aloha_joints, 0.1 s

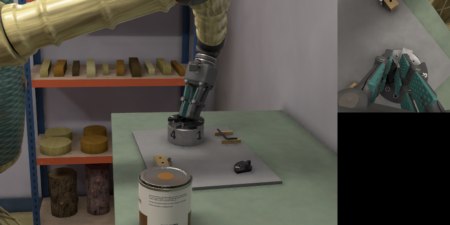R joints 111 11 61 92 124 87 33, 659 54 104, -33 -26 -91, -58 82 -2, 16. Torso joints 776. Base. Camera 300 -1291 517, 21 94 -29, 98 -21 2
[1.933, 0.201, 1.060, 1.614, 2.171, 1.522, 0.577, 0.14, 0.776, 0.000, 0.000, 0.000]

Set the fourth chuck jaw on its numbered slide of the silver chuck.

[1.939, 0.202, 1.063, 1.617, 2.174, 1.525, 0.578, 0.22, 0.776, 0.000, 0.000, 0.000]
